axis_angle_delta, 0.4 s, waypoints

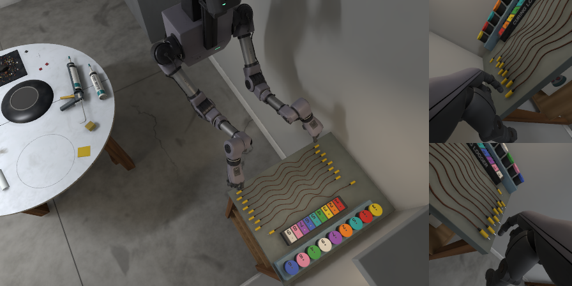R 670 -233 73, -3 -32 -95, 99 -11 1, 45, tips 15 6 121, 24 87 123, 5 44 74, -11 40 66, -27 37 60. L 681 272 73, 0 32 -95, -100 -4 -2, 49, tips 15 -2 124, 24 -89 125, 5 -43 74, -11 -40 66, -27 -37 60. Base. Camera 897 -479 1367, -33 20 -92, 54 84 -1

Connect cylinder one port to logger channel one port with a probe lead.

right position: 3.2 2.0 -1.5; rotation: -0.97 -0.06 -0.23 14.1; gripper: 4.5; thumb: 0.0 -0.1 0.0; index: 0.0 0.0 0.0; middle: 0.0 0.0 0.0; ring: 0.0 0.0 0.0; little: 0.0 0.0 0.0
left position: 4.0 0.6 -1.5; rotation: 0.99 -0.09 0.08 14.0; gripper: 4.5; thumb: 0.0 -0.3 -0.2; index: 0.0 0.2 -0.2; middle: 0.0 0.0 0.0; ring: 0.0 0.0 0.0; little: 0.0 0.0 0.0
base: 0.0 0.0 0.0
